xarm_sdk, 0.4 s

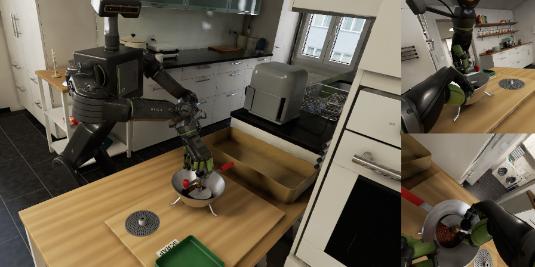R 554 -253 973, -1 0 -100, 92 -39 -1, 38, tips 15 20 124, 24 74 125, 7 74 125, -10 40 66, -21 39 59. L 481 -186 930, 7 -72 -69, -62 51 -59, 0, tips 14 -42 123, 23 -50 124, 5 -53 124, -10 -43 56, -22 -42 51. Base. Camera 766 -1016 1527, -25 86 -45, 94 33 10
right.set_servo_cartesian([553.7, -252.7, 972.7, -179.6, 0.3, 66.9])
right.set_gripper_position(337)
right.move_thumb(14.8, 20.5, 124.1)
right.move_index(24.0, 73.6, 125.0)
right.move_middle(6.7, 73.5, 125.4)
right.move_ring(-10.3, 40.2, 65.8)
right.move_little(-21.4, 38.8, 59.2)
left.set_servo_cartesian([481.0, -186.0, 930.4, -139.6, -24.4, -148.7])
left.set_gripper_position(0)
left.move_thumb(14.3, -42.1, 123.2)
left.move_index(22.8, -49.6, 124.1)
left.move_middle(5.3, -52.5, 124.2)
left.move_ring(-10.4, -42.9, 55.8)
left.move_little(-21.9, -41.6, 51.1)
base.move(0.0, 0.0, 0.0)

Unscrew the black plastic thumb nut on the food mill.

right.set_servo_cartesian([555.4, -252.4, 972.8, -180.5, 0.6, 16.1])
right.move_thumb(14.9, 20.3, 124.1)
right.move_index(23.9, 73.6, 125.0)
right.move_middle(6.7, 73.9, 125.4)
right.move_ring(-10.4, 40.2, 65.1)
right.move_little(-21.1, 38.9, 59.2)
left.set_servo_cartesian([481.8, -185.2, 927.8, -140.0, -24.4, -148.3])
left.move_thumb(18.8, -71.0, 108.2)
left.move_index(21.2, -43.2, 121.3)
left.move_middle(4.9, -33.6, 111.4)
left.move_ring(-10.6, -43.2, 55.7)
left.move_little(-21.2, -40.8, 51.8)
base.move(0.1, 0.0, 0.0)
